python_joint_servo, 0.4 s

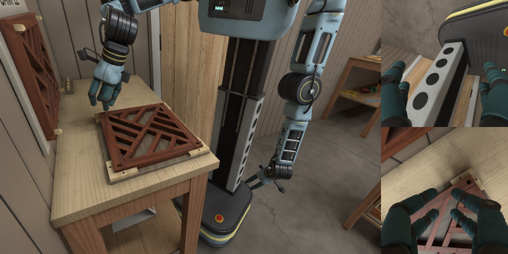R joints 65 37 -83 99 49 -94 -153, 503 -193 971, 22 -30 -93, -83 -56 -1, 19, tips 19 -18 131, 19 17 131, -19 17 131, -19 -17 131. L joints 4 9 -41 7 -108 47 -48, 26 233 562, -51 -32 -80, 84 -37 -39, 112, tips 19 66 131, 19 -66 131, -19 -66 131, -19 66 131. Torso joints 822. Base. Camera 766 324 1220, -70 -49 -52, -61 79 6
right.servo_j([1.130, 0.650, -1.443, 1.723, 0.861, -1.644, -2.664])
right.gripper.move(0.019)
right.move_thumb(0.019, -0.018, 0.131)
right.move_index(0.019, 0.017, 0.131)
right.move_middle(-0.019, 0.017, 0.131)
right.move_ring(-0.019, -0.017, 0.131)
left.servo_j([0.069, 0.156, -0.711, 0.118, -1.884, 0.816, -0.841])
left.gripper.move(0.112)
left.move_thumb(0.019, 0.066, 0.131)
left.move_index(0.019, -0.066, 0.131)
left.move_middle(-0.019, -0.066, 0.131)
left.move_ring(-0.019, 0.066, 0.131)
torso.move(0.822)
base.move(0.000, 0.000, 0.000)

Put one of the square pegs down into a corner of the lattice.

right.servo_j([1.010, 0.988, -1.262, 1.858, 0.949, -1.552, -2.221])
right.gripper.move(0.015)
right.move_thumb(0.019, -0.015, 0.130)
right.move_index(0.019, 0.016, 0.131)
right.move_middle(-0.019, 0.016, 0.131)
right.move_ring(-0.019, -0.016, 0.131)
left.servo_j([0.068, 0.157, -0.712, 0.120, -1.885, 0.817, -0.840])
